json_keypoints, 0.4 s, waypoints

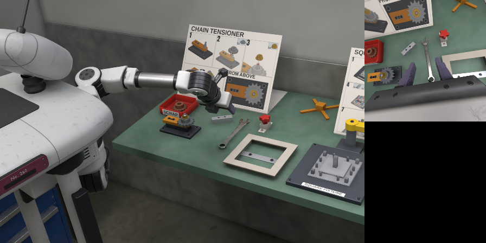R 802 -31 135, 63 15 -77, 23 -97 0, 50. Base. Camera -322 -1034 1000, 58 63 -51, 68 -72 -12
{"arm": {"points": [726.7, -48.0, 227.0, 793.9, 3.5, 135.1, 809.9, -64.6, 135.2]}, "base": [0.0, 0.0, 0.000]}

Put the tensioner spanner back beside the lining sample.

{"done": true}
